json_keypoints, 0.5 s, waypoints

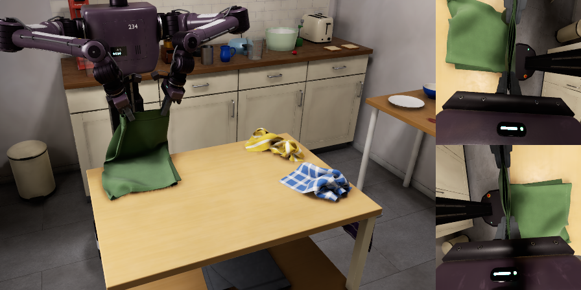R 395 -51 1031, -22 34 -91, 97 0 -24, 6. L 395 73 1032, -22 -34 -91, -97 0 23, 5. Base. Camera 1718 -237 1597, -82 33 -47, 37 93 0
{"right": {"points": [421.7, -92.1, 1140.4, 382.1, -51.5, 1033.9, 407.4, -51.4, 1027.7]}, "left": {"points": [420.9, 114.7, 1141.3, 382.5, 73.5, 1034.6, 406.5, 73.5, 1028.8]}, "base": [0.0, 0.0, 0.000]}

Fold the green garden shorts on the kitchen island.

{"right": {"points": [479.4, -93.4, 1094.9, 434.5, -52.8, 990.5, 459.1, -52.9, 983.1]}, "left": {"points": [480.2, 113.5, 1094.8, 437.6, 72.1, 990.1, 456.8, 72.1, 984.2]}, "base": [0.2, 0.2, 0.000]}
